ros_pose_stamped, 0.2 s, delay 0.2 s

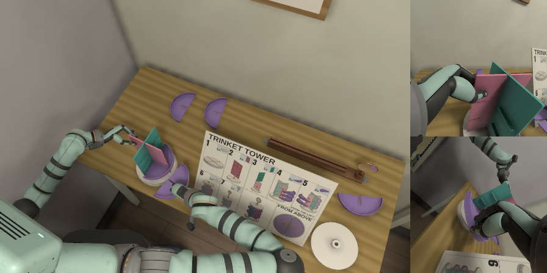R 311 -235 130, 29 6 -96, 53 82 21, 0, tips 13 35 104, 20 46 105, 5 44 106. L 482 -63 192, -25 -78 -57, -93 36 -7, 0, tips 14 -33 104, 21 -43 106, 4 -44 106. Base. Camera -21 -401 1222, 45 7 -89, 3 -100 -6
right_pose: {position: {x: 0.3112, y: -0.2354, z: 0.1300}, orientation: {x: 0.288, y: 0.946, z: 0.070, w: 0.132}}
right_gripper: {position: 0.0000}
right_thumb: {thumb_x: 0.0135, thumb_y: 0.0351, thumb_z: 0.1041}
right_index: {index_x: 0.0196, index_y: 0.0457, index_z: 0.1049}
right_middle: {middle_x: 0.0048, middle_y: 0.0437, middle_z: 0.1057}
left_pose: {position: {x: 0.4818, y: -0.0627, z: 0.1924}, orientation: {x: 0.489, y: -0.738, z: 0.289, w: 0.364}}
left_gripper: {position: 0.0000}
left_thumb: {thumb_x: 0.0138, thumb_y: -0.0325, thumb_z: 0.1038}
left_index: {index_x: 0.0213, index_y: -0.0435, index_z: 0.1059}
left_middle: {middle_x: 0.0044, middle_y: -0.0437, middle_z: 0.1056}
base: {forward: 0.0000, left: 0.0000, turn_left: 0.000}

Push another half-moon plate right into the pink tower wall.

right_pose: {position: {x: 0.3592, y: -0.2469, z: 0.1341}, orientation: {x: 0.301, y: 0.936, z: 0.049, w: 0.178}}
right_thumb: {thumb_x: 0.0176, thumb_y: 0.0606, thumb_z: 0.0903}
right_index: {index_x: 0.0170, index_y: 0.0333, index_z: 0.0990}
right_middle: {middle_x: 0.0038, middle_y: 0.0292, middle_z: 0.0975}
left_pose: {position: {x: 0.4822, y: -0.0628, z: 0.1869}, orientation: {x: 0.490, y: -0.738, z: 0.286, w: 0.364}}
left_gripper: {position: 0.0005}
left_thumb: {thumb_x: 0.0148, thumb_y: -0.0595, thumb_z: 0.0899}
left_index: {index_x: 0.0150, index_y: -0.0267, index_z: 0.0970}
left_middle: {middle_x: 0.0042, middle_y: -0.0294, middle_z: 0.0974}
base: {forward: -0.0001, left: 0.0001, turn_left: 0.000}
